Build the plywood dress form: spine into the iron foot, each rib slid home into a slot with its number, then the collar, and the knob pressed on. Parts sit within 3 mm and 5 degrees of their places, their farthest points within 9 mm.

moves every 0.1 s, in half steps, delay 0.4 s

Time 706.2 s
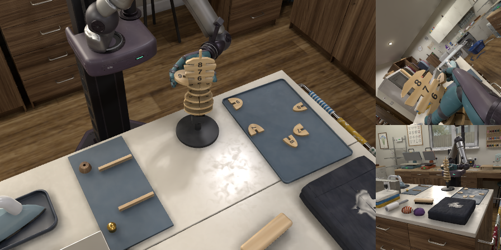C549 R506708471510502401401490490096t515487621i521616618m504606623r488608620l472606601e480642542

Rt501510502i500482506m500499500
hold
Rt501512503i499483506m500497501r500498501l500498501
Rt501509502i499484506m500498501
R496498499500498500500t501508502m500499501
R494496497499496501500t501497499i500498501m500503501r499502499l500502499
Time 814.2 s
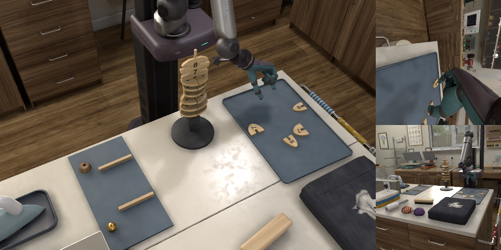C549 R571750502541576450568511572043t515507624i515586625m506543574r490540566l479539560e516630548

hold
hold
hold
R504498496500496503500
R514496488499492507500
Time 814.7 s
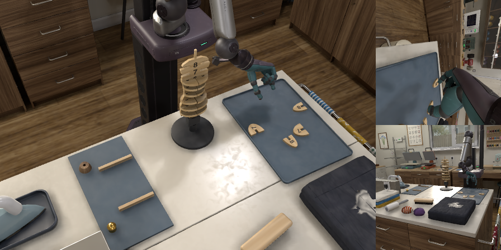C549 R571750502541576450568511572043t515507624i515586625m506543574r490540566l479539560e516631548

R530494473499482513500
R543492458498470517500
R558494442497454516500
R566496433496442510500
R564502429499432501500
R558508429500426494500
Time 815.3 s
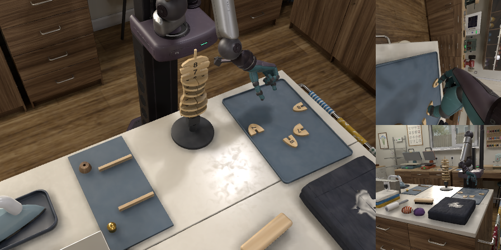C549 R573750500541577451565513575043t515507624i515586625m506543574r490540566l479539560e517631547

R550512432504424487500
R545516435507424480500
R542520438511424475500
R539524441516426474500
R537528444518428474500
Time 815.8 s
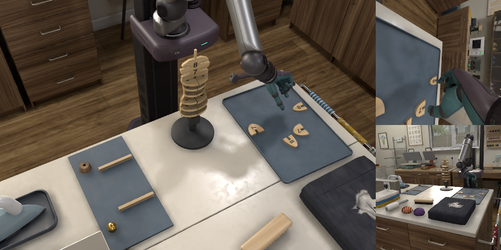C549 R585750489552579467533517593043t515507624i515586625m506543574r490540566l479539560e527641537

R533532449521432473500
R526536456521442476500
R519540464520452480500
R511538475515466486500
R506534487511478491500
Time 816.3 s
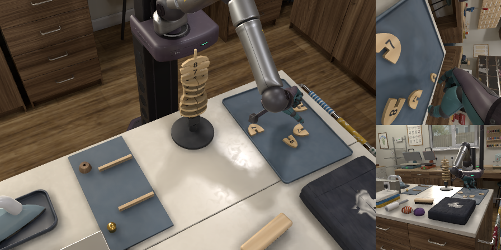C549 R595754478570571504486508599043t515507624i515586625m506543574r490540566l479539560e534663515

R503522494505488494500
hold
hold
R497500500
hold
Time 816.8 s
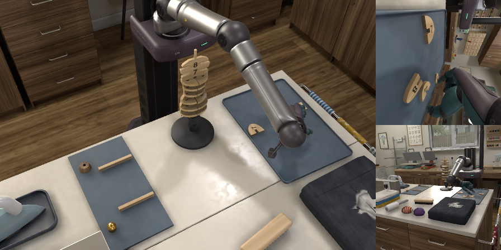C549 R599761472572560534457500590043t515507624i515586625m506543574r490540566l479539560e535695501

hold
hold
R499504501
R499512501
R499522501
R497530503
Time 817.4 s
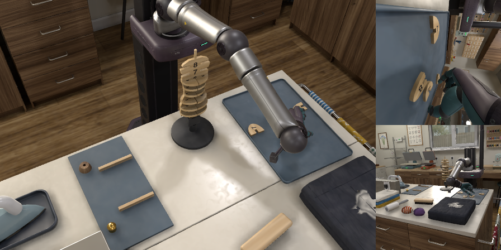C549 R600762472572559537455499589043t515507624i515586625m506543574r490540566l479539560e535699500

R497530503
R497526503499500499500
hold
R499508501
Ri501500500
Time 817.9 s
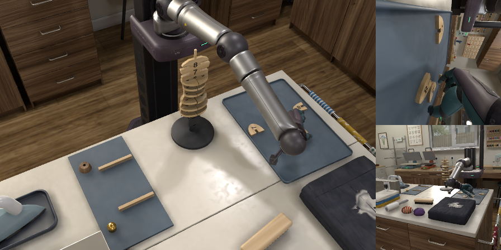C549 R600766472572559537455499589043t515507624i515586625m506543574r490540566l479539560e535702500

Rt502505500i501495500
hold
hold
Rt503505500i502494500
hold
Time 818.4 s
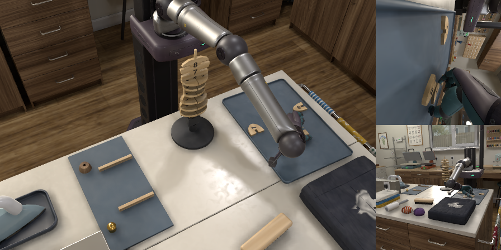C549 R600768472572558537455500589043t513507624i514586625m506543574r490540566l479539560e535704500

hold
Rt502504501i501499501
Rt502505501
Ri502499500
Rt503501500i502496500
Rt503505500i502492500m500500498r500500498l500500498
Rt504510499i503487500m500500497r500500497
Rt504511499i503487500m501500497r500500497l501500497
Rt503511499i503486499m501500497r500500497
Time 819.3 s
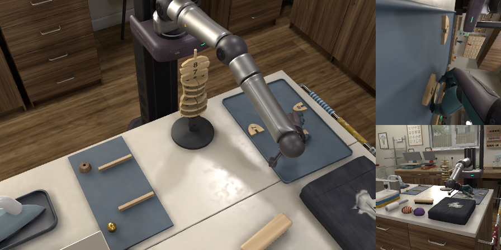C549 R600768472572558537455500589035t512514625i513584625m506543574r490540566l479539560e535704500

Rm500500497r500500497l501501498
Rm500500497r500500497l500500498
Ri503486498m500500497r500500497l500500498
hold
Rt503511498m500500497r500501497l500501498
